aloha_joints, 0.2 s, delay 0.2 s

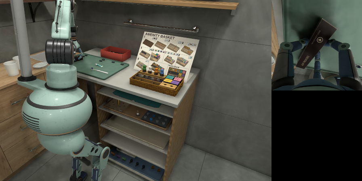R joints -41 46 77 -7 51 147, 432 400 860, -1 0 -100, -20 -98 0, 41, tips 0 -32 146, 22 16 145, -22 16 145. Torso joints 263. Base. Camera -613 -718 1390, 77 40 -50, 47 -88 2
[-0.719, 0.810, 1.343, -0.120, 0.887, 2.566, 0.29, 0.000, -0.032, 0.146, 0.022, 0.016, 0.145, -0.022, 0.016, 0.145, 0.263, 0.000, 0.000, 0.000]

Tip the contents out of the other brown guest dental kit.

[-0.734, 0.776, 1.356, -0.111, 0.895, 2.158, 0.18, 0.000, -0.022, 0.143, 0.016, 0.009, 0.142, -0.016, 0.009, 0.142, 0.263, 0.000, 0.000, 0.000]
